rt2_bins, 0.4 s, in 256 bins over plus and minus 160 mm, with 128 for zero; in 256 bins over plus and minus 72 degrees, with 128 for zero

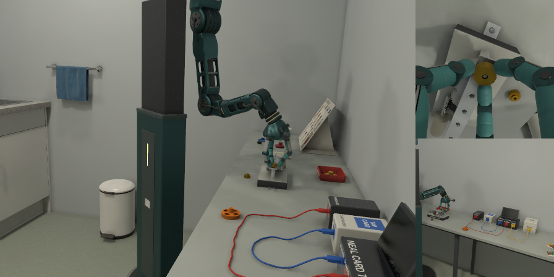R 169 -364 96, 0 0 -100, -58 82 0, 26, tips 0 -22 152, 18 10 152, -19 11 153. Base. Camera -788 -1301 453, 56 80 -21, 83 -56 4

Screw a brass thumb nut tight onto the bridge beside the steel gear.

0 128 128 128 128 128 193 199 128 127 129 130 129 129 127 128 128 128 128 128
